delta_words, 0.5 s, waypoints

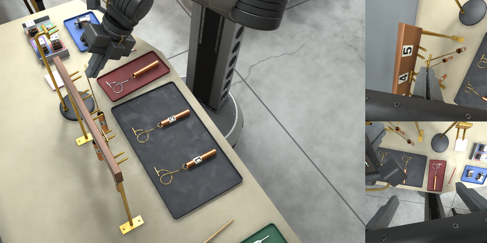R -169 595 720, 0 100 0, -81 0 59, 110. L -188 693 557, -49 82 -29, 71 57 42, 3. Base. Camera 1080, 4 85 52, 100 -4 0

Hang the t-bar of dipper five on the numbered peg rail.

R right 0 L left 4 away 4 tipaway 0 close 3 B500500500
